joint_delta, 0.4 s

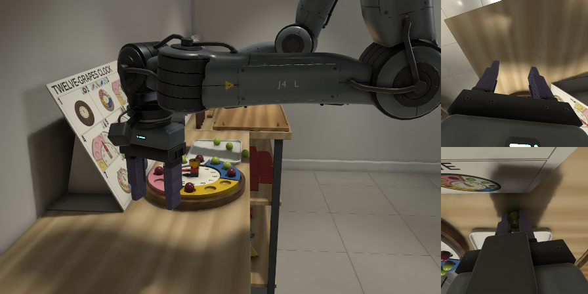R joints 15 3 1 63 -11 -78 -17, 505 -262 20, 0 0 -100, 43 -90 0, 21. L joints -20 -10 15 117 -39 -97 -78, 300 250 122, 0 0 -100, 99 -16 0, 59. Torso joints 669. Base. Camera 14 746 403, 31 -89 -33, -94 -33 0

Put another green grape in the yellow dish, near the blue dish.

R476490510590490434504496 L500500501500500500499500
